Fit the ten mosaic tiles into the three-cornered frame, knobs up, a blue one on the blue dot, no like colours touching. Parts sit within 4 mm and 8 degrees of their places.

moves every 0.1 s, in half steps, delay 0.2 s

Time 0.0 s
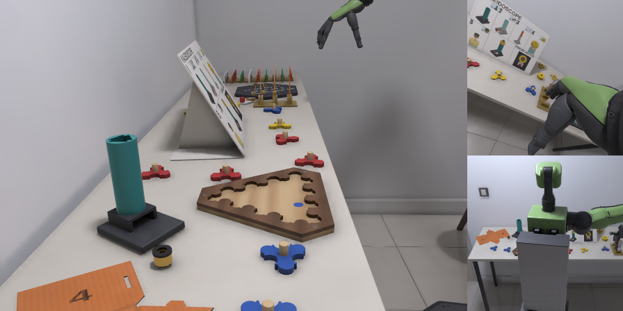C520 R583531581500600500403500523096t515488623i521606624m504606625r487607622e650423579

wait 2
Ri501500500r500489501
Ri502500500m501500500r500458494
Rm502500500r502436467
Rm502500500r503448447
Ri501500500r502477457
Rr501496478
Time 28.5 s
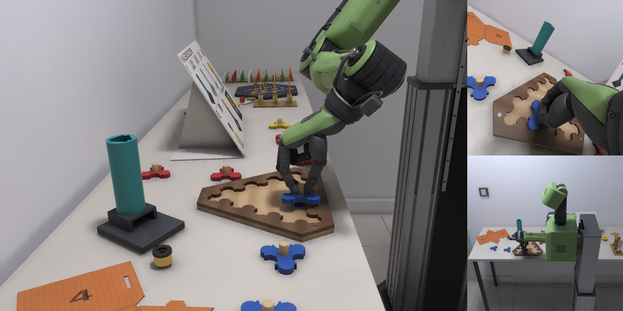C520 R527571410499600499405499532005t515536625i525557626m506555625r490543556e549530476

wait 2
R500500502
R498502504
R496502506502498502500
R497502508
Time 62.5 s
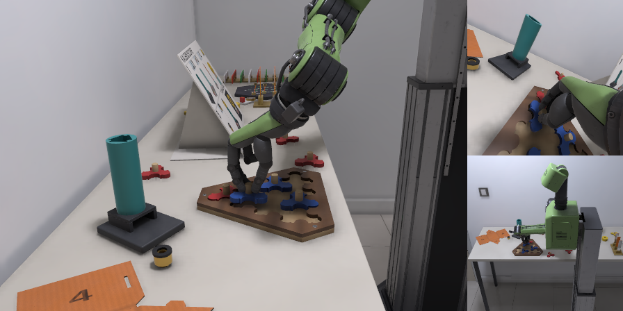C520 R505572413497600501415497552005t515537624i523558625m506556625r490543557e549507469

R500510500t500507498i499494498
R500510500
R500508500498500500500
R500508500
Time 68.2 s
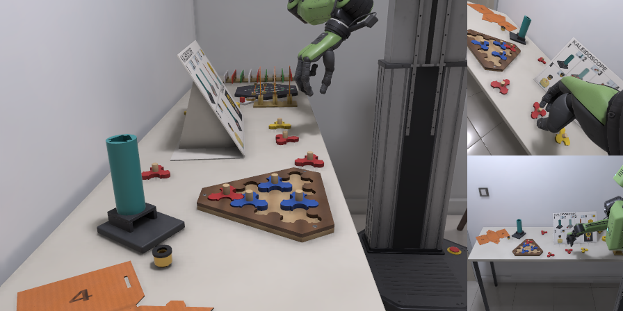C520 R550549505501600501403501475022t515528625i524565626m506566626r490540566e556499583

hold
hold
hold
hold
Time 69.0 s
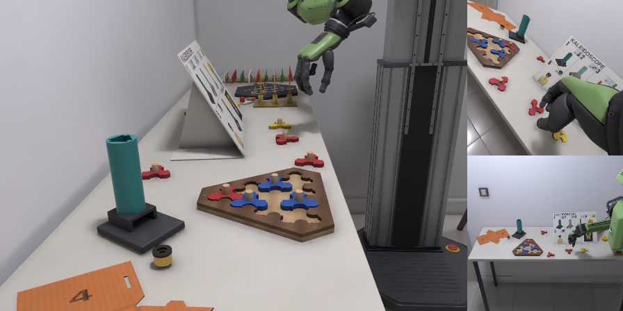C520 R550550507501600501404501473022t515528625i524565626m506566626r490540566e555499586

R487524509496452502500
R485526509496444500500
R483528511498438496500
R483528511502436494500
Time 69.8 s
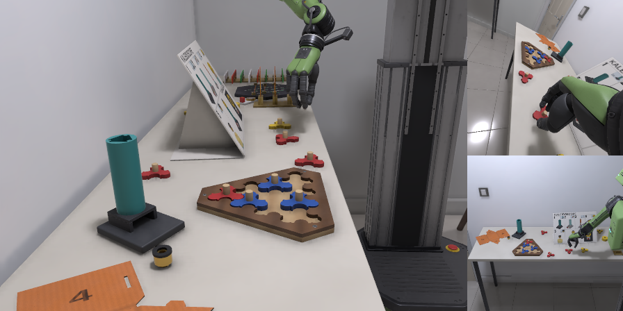C520 R544559511503600499444501417022t515528625i524565626m506566626r490540566e535468588

R480512524506444479500
R478506532504448478500
R477502542498454474500
R476496554492458475500
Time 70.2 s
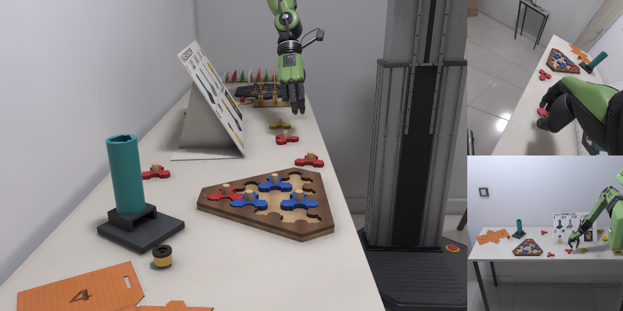C520 R540563515514599508484510402022t515528625i524565626m506566626r490540566e527453576

R472494573484462475500
R471492589478468478500
R467494611472474482500
R466492627469480488500
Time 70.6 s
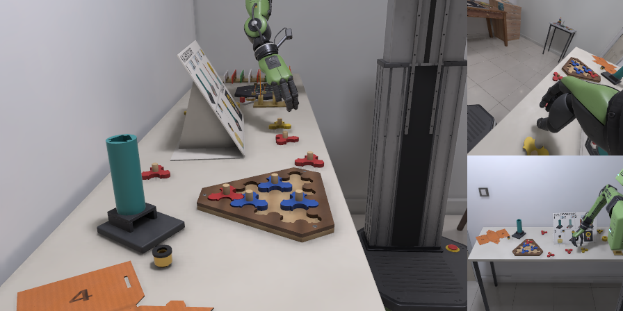C520 R535562526528596509517505402022t515528625i524565626m506566626r490540566e527452576

R465492637471488494500
R463488637478496498500
R455484634486504501500
R446480627492512505500
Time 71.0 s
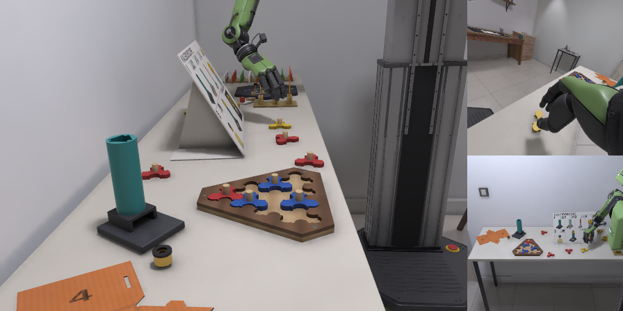C520 R528561551535593494530483406022t515528625i524565626m506566626r490540566e533460591

R433478618502522506500
R422478607513532507500
R409478592521542508500
R399480572527552510500
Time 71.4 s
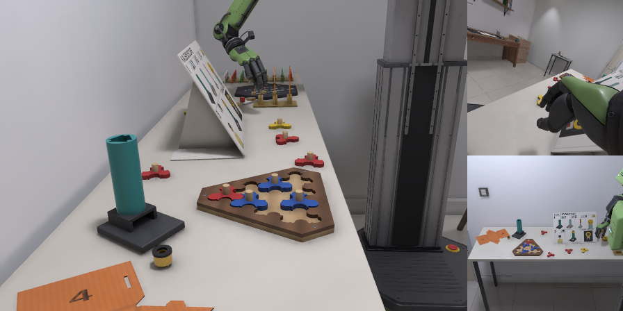C520 R517557577531594485523478405022t515528625i524565626m506566626r490540566e540466599

R394482551529558512500
R390482531527560512500
R389480513521562512500
R388480501517564513500
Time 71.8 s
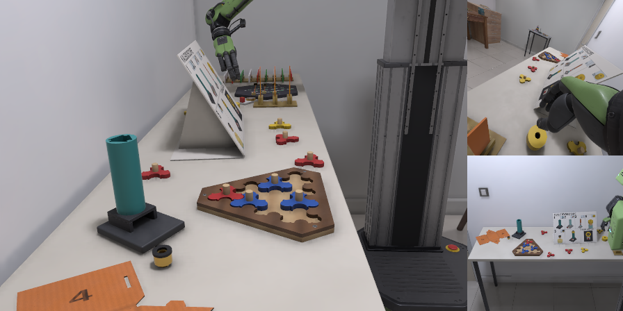C520 R497553594521597493490495401022t515528625i524565626m506566626r490540566e541470599

R389480489511562515500
R396480480507558515500
R422484480503542512500
R451490486501528510500
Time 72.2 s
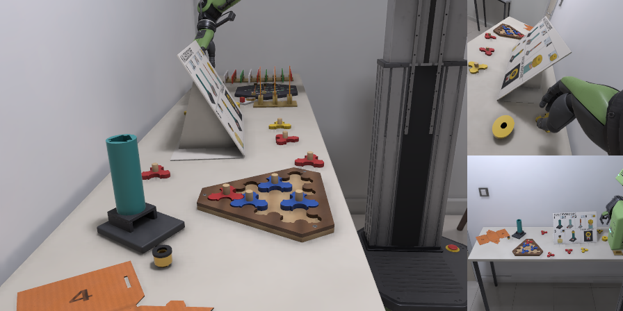C520 R475549595511599498449504414022t515528625i524565626m506566626r490540566e539471593

R475496492
R490498497
hold
hold
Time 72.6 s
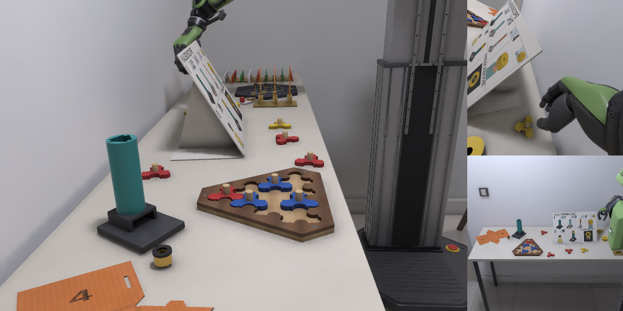C520 R463546593505600497431501427022t515528625i524565626m506566626r490540566e537471590

hold
hold
R500500498
hold
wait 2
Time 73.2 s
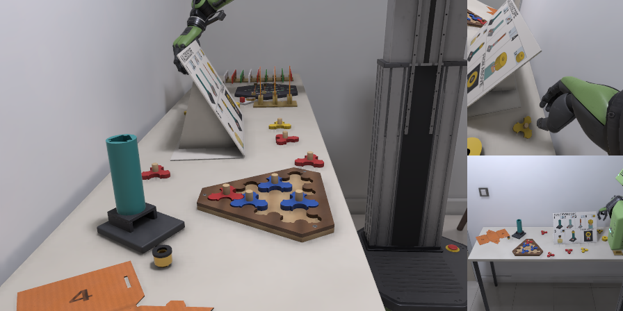C520 R463546592504600497431501427022t515528625i524565626m506566626r490540566e537470590

R500504498
R500516500e500516500
R502534500e500534500
R500548500e500546502
R498554500e502548502
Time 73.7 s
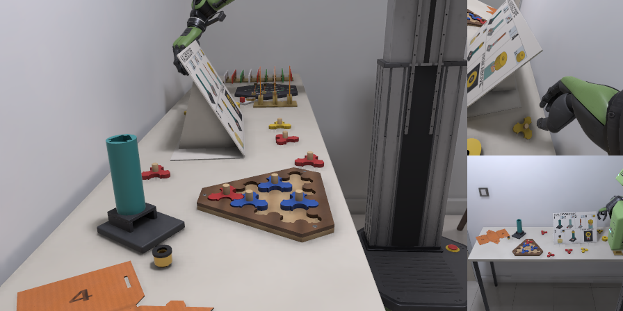C520 R463548592504600498431501427022t515528625i524565626m506566626r490540566e537471590

R500554500e502548502
R500550500e500546500
R498538500e498544498
R498522500e498532498
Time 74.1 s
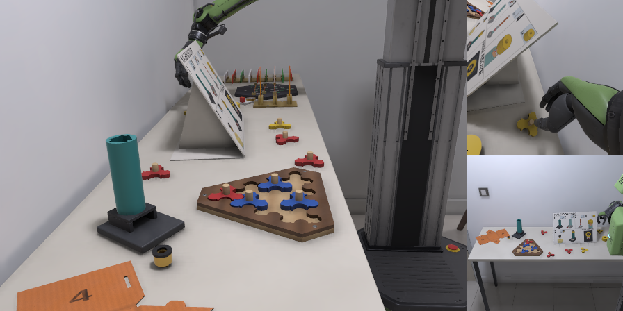C520 R463559592504600498431501427022t515528625i524565626m506566626r490540566e537482590

hold
hold
hold
hold
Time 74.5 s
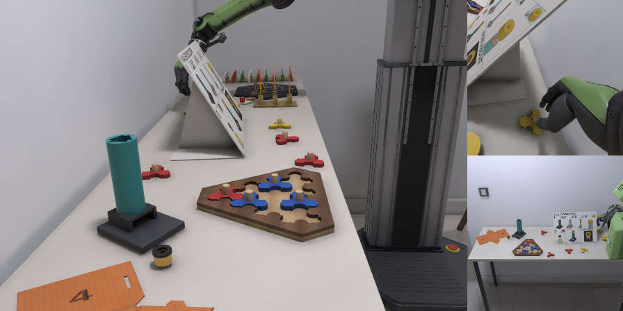C520 R462564592504600497431501427022t515528625i524565626m506566626r490540566e537488589

hold
R500510500500504500500t501504499i500497499m500498499
R500518500502506500500t501508498i499495499m500496499r500500498
R502530500502510502500t500503500i500498500m500499500r500500501
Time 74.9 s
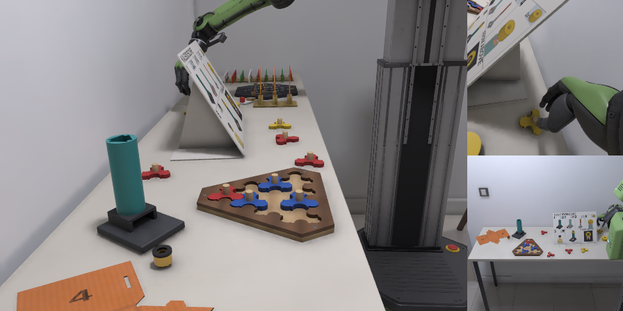C520 R463564592504600497431501427022t515528625i524565626m506566626r490540566e537488590

R502536500502512502500t500504499i500498499m500498499r500500499
R502540498502514504500t500505499i500498499m500498499r500500497
R500538498502514504500t500498500i500501500m500499500r500500501
R500532500502512504500t500496501r500500502
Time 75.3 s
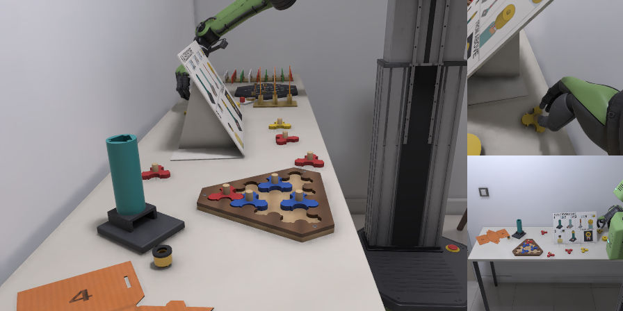C520 R463569592503600498427501432014t515533624i524562625m506563625r490540566e538489591

R500522500502510504500i500502501
R500514500
R502508500500504500500
R502504500500502500500
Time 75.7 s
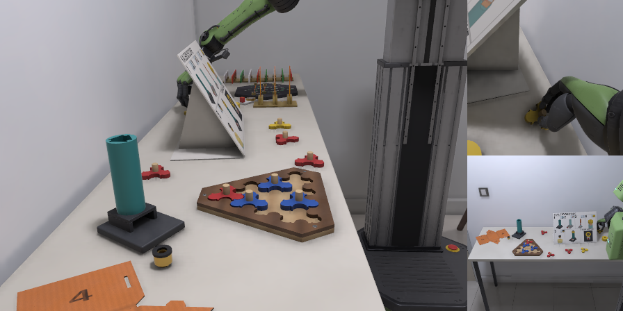C520 R463576592501600500421500439016t515532624i524563625m506562625r490540566e539491591

hold
R500500500
Rt500504500i500496500m500497500
Rt500505500m500496500
Ri500495500m500496500
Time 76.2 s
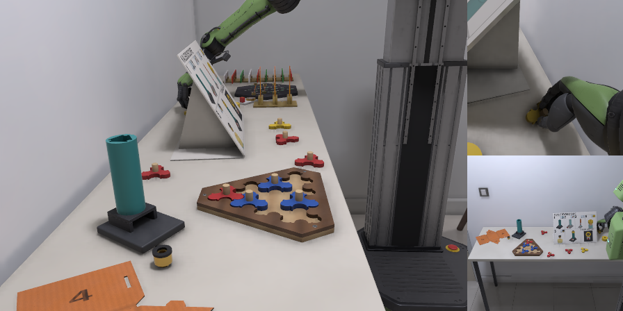C520 R463577592500600500420500440016t515531624i524563625m506562625r490540566e539492591

Rt500504500i500495500m500496500
Rt500502500i500495500m500496500
Rt500501500i500499500m501500500
Rt500505498i499499499m500499499r500500499
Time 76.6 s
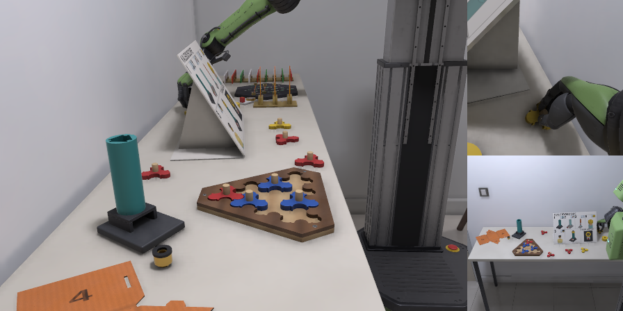C520 R463577592500600500420500440008t515535625i524557626m506558625r490540566e539492591

Rt501509497i499498498m500498498r500500497
hold
R500494500500498500500i499496499m500496499r500500497
R500486500500494498500r500500497
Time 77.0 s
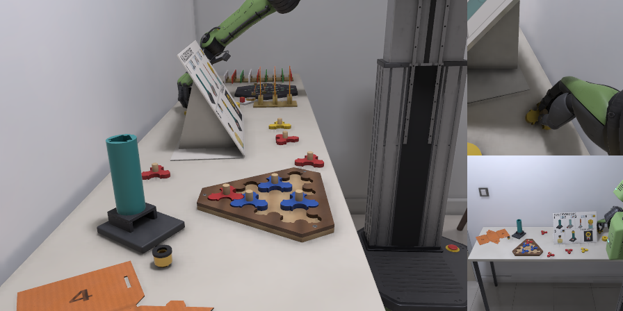C520 R463577592500600500420500440006t515536624i524557625m506558625r490540564e539492591

R498474500498490498500
R498462502498488498500r500500497
R498454500496484496500
R500450500498482496500r500501497
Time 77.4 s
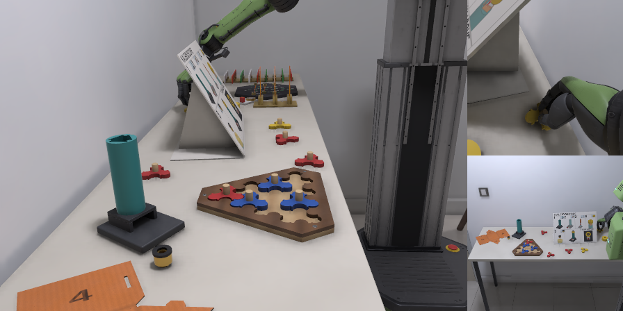C520 R462574592501600499423500436006t515536624i523557625m506557625r490540561e539491591

R502460500498486496500
R502470500498492498500
R504486500498496498500r500501499
hold
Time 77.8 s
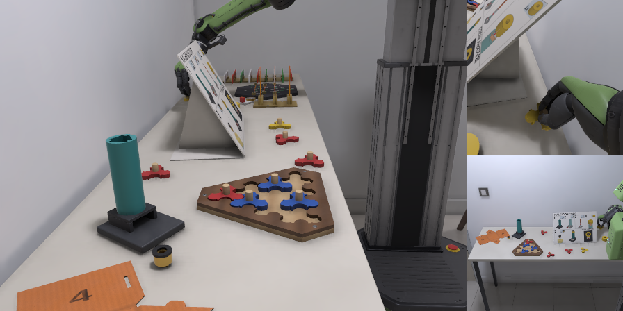C520 R462565592504600497430501428006t515536624i523557625m506557625r490541558e537489590

hold
hold
R500496500e500492500
R500482500e500480500
R502464500e500466500
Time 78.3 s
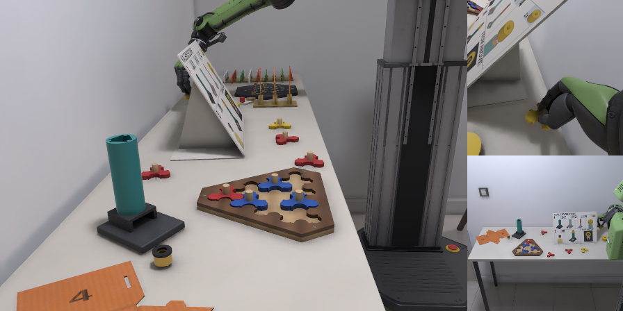C520 R462564592505600497431501427006t515536624i523557625m506557625r490542557e536488589

R502450500e500454500
R502444500e498450500
R502446498e498450500
R502452498e500452500
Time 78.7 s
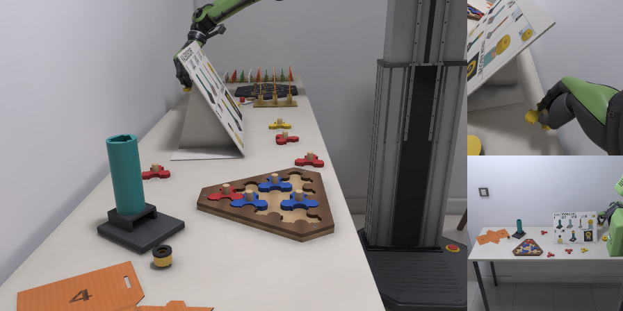C520 R462556592505600497431501427006t515536624i523557625m506557625r490542557e536482589

R502462500e502456502
R502478500e502470502
R502492500
hold
